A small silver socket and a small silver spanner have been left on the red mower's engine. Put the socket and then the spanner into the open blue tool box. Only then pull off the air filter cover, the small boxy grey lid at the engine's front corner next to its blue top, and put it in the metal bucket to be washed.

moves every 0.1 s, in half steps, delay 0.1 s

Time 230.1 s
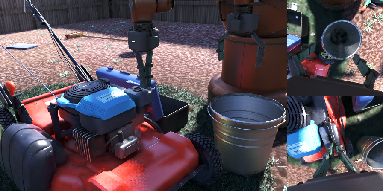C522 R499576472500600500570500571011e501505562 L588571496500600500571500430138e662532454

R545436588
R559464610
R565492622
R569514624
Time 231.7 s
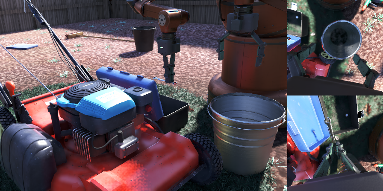C522 R525601543500600500570500571011e492517622 L588571496500600500571500430138e663531454

R484612589
R482616584
R482618578500500500500
R485622572
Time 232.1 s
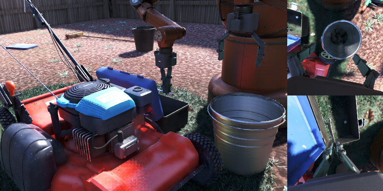C522 R522620557500600500570500571011e496520635 L588571496500600500571500430138e663531454

R488626563
R498630553
R509634538e545560496
R518632522e548566480
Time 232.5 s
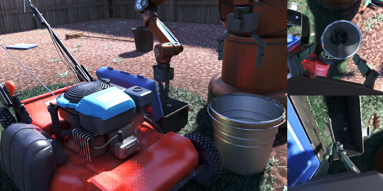C522 R521642567501600500570499571011e502526640 L588571496500600500571500430138e663531454

R521624506
R518608499
R513588498
R504568499
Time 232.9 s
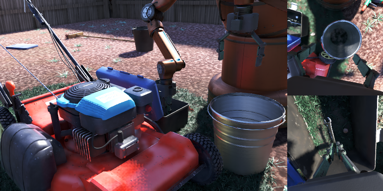C522 R524662569501600500570499571011e510536636 L588571496500600500571500430138e662532454

R500550500
R500532500
hold
hold
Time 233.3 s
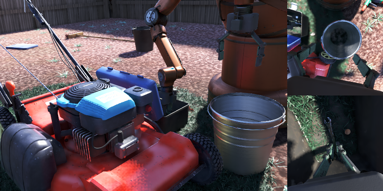C522 R524671569500600500570500571011e515542632 L588571496500600500571500430138e662531454

hold
hold
R500498498500500500539 L474496495500500500476e473478481
L443494490498500502500e444452463
L404488480e408424447
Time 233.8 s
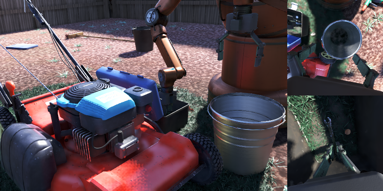C522 R524671569500600500570500571016e515542632 L584571495500600500571500430131e659529452

R500496500 L381486474497500504500e388406445
R500476500 L365484469497500506500e381412460
R500454500 L357484468497500506500e385436485
R498424500 L355482469497500508500e391460506
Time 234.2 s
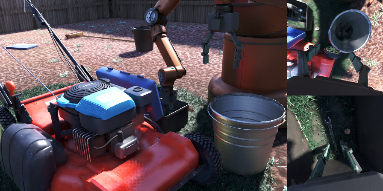C522 R525669569500600500570500571045e515542632 L566569491499600498571499430114e645518446

R498406502 L355482469495500507500
R500396502 L355482471
R500392502 L355484469495500507500
R500390500 L355486471
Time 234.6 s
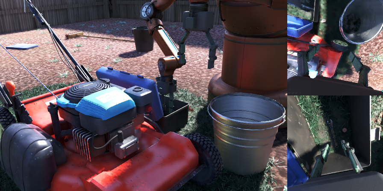C522 R524654569500600500570500571050e509535637 L542566486497600496571499430114e626512448

R500390500 L355490469495502507500
R500394500 L355496471495502507500
R500404500e467446514 L357506470494500509500e402468557
R500424500e472456509 L359520470494500509500e404476568
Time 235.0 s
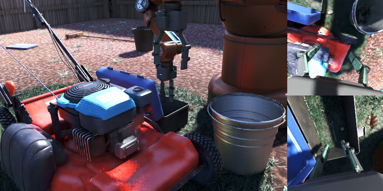C522 R524636569500600500570500571050e503526643 L518565481494600493571499429114e608507455

R500448500 L365538471e408488583
R500472500 L382562476495502505500
L408580481
L441578489495500505500
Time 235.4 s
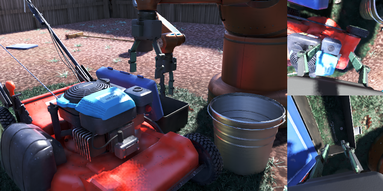C522 R524628569500600500570500571050e500520644 L496572477492599492571499429114e592504469

L470568495497500506500
L490554498
L498542500
L500526500
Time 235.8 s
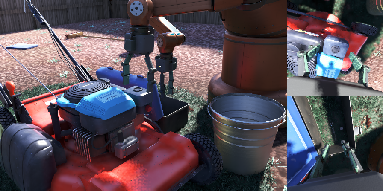C522 R524627569500600500570500571050e500520644 L491583475491599490571500429114e586506478

hold
hold
hold
hold
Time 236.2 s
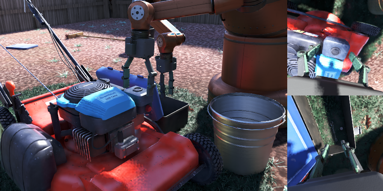C522 R524627569500600500570500571050e500520644 L491585475490599490571500429114e586507479

L502500498500500500460
L502500498500500500460
L502500498500500500460
L500498500500500500460
L500498500500500500460
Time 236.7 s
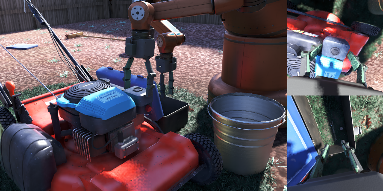C522 R524627569500600500570500571050e500520644 L491585475490599490571500429098e586508479

L500498500500500500490
L500498500500500500490
L500498500500500500490
L500490500
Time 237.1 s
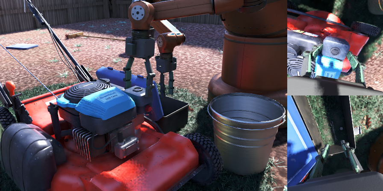C522 R524627569500600500570500571050e500520644 L491585475490599490571500429097e586508479

L500480500
L500466500
L500450500
L502442500
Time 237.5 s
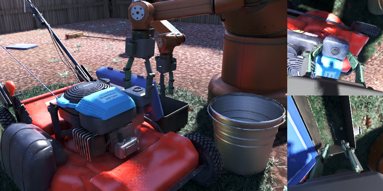C522 R524628569501600500570499571050e500520644 L491585475490599490571500429097e587507478

L502458498
L502472500
L500480500
hold
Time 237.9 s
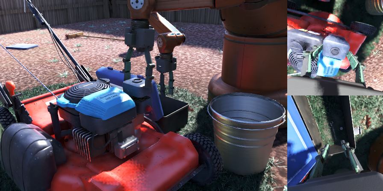C522 R524627569500600500570500571050e500520644 L491576475490599490571500429097e587504476

hold
hold
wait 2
L526492503e524502470
L556484506
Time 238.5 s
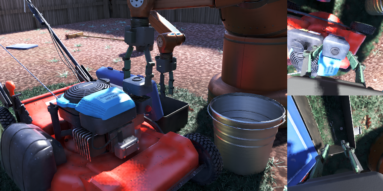C522 R524627569500600500570500571050e500520644 L491575475490599490571500429097e587504475

L594480509
L620484512
L636494513
L642506514
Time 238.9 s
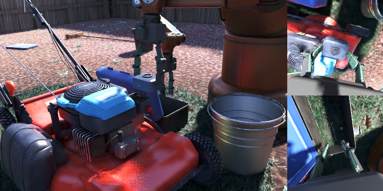C522 R524627569500600500570500571050e500520644 L503573476489599490571500429097e598508465

L644516514e614536442
L646524515e615532450
L644528514e616530456
L644532514e618530465
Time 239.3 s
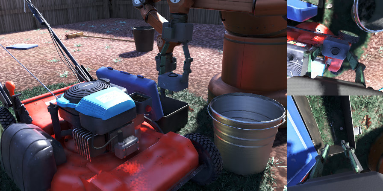C522 R524627569500600500570500571050e500520644 L527575478489599490571501429097e618514454

L644534514e619526471
L644536512e620522475
L642540514e621518482
L640546514e622514488
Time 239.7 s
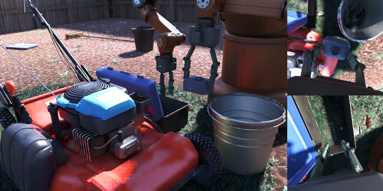C522 R524627569500600500570500571050e499520644 L553581480489599490571501429097e643520447

L636552513
L632560510
L620576510
L608590508
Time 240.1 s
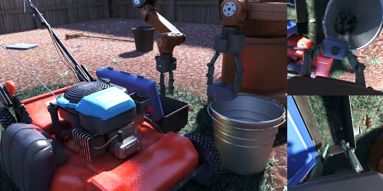C522 R524627569500600500570500571050e500520644 L576590482490599490571500429097e664522447

L588608506e583522525
L569622502e562528530
L544632502e536536535
L526638501e517546540
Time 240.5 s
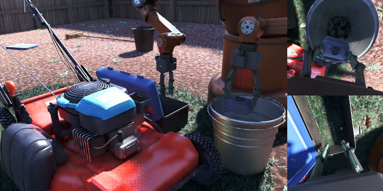C522 R524627569500600500570500571050e500520644 L590608483490599490571500429097e675526452

L512642500e502552543
L506644501e492554545
L502644500e483554548
L500642500e478554551
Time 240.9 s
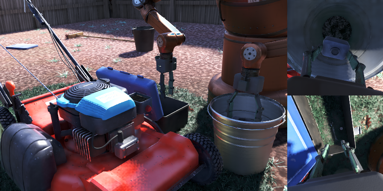C522 R524627569500600500570500571050e499520644 L592632483491599490571500429097e675535459

L500638500e474554552
L500628502e472550552
L500604502e474542544
L498578500
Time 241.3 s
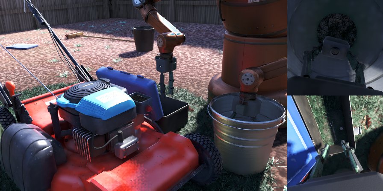C522 R524627569500600500570500571050e500520644 L592653483491599491571500429097e671542466

L498552500
L500536498
hold
hold
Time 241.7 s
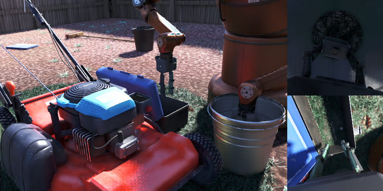C522 R524627569500600500570500571050e499520644 L592664483490599490571500429097e668546471

L500502500
hold
hold
hold
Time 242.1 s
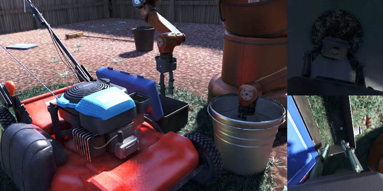C522 R524627569500600500570500571050e499520644 L592665483490599490571500429097e668547471

L500498502500500500519
L500496502
hold
L500494500
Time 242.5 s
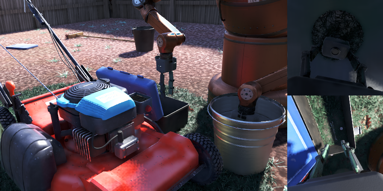C522 R524627569500600500570500571050e500520644 L592665483490599490571500429107e668547471

L500478498
L500452498
L500418498e523468462
L500390500e527456452
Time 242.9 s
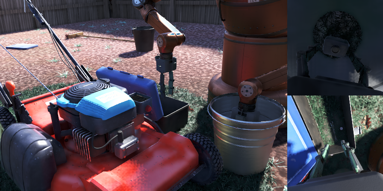C522 R524627569500600500570500571050e499520644 L592660483490599490571500429116e669546470

L500372500e526450448
L500362500e526446448
L500358500e522446449
L500358500e517446452
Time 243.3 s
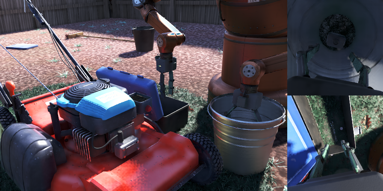C522 R524627569500600500570500571050e500520644 L592640483490599490571500429116e674538462

L500358500e513446454
L500358500e508446457
L498362500e501448460
L500370500e499450463
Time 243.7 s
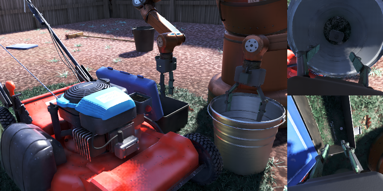C522 R524627569500600500570500571050e500520644 L592616483489599490571501429116e677529454

L500394500e496458469
L500420500
L500454498
L500478500
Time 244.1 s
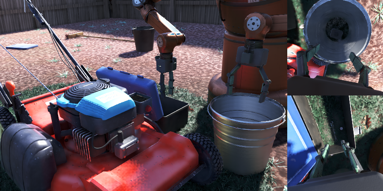C522 R524627569500600500570500571050e499520644 L592598483490599490571500429116e677521448

hold
hold
hold
hold
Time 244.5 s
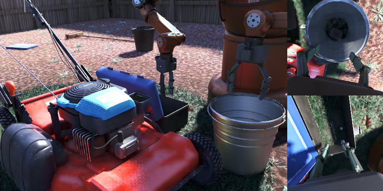C522 R524627569500600500570500571050e499520644 L592597483490599490571500429116e677521448

hold
hold
hold
hold
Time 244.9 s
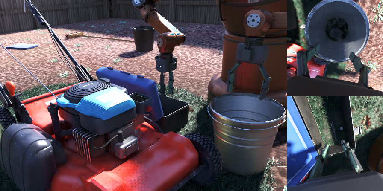C522 R524627569500600500570500571050e499520644 L592597483490599490571500429116e677521448

hold
hold
hold
hold
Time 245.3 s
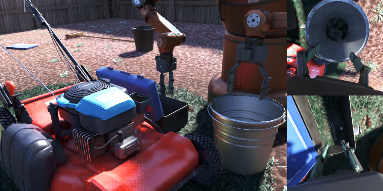C522 R524627569500600500570500571050e499520644 L592597483490599490571500429116e677521448

done
